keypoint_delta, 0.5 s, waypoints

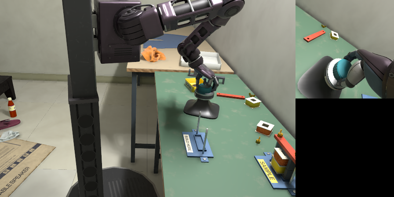R 270 434 995, 1 100 0, 96 -1 -27, 48, tips 7 8 104, 22 68 105, 6 69 104, -8 34 51, -17 34 45. Base. Camera 1338, 2 44 90, 100 -4 0

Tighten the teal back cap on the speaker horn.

R501512500519499512475500488t509547483i496475494m499477494r500501497l500501498 B500500500
